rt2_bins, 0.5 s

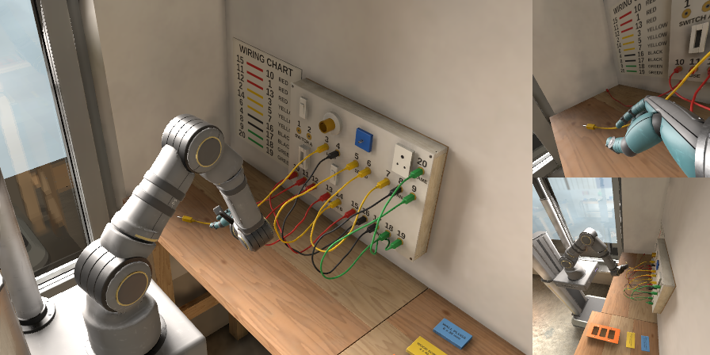R 419 217 89, -35 73 -59, 90 43 0, 10, tips 13 23 104, 13 56 105, 6 36 62. Base. Camera -192 -725 993, 52 64 -57, 77 -63 0

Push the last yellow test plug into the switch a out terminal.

0 129 131 127 127 128 128 222 128 128 128 128 128 128 128 128 128 145 198 128
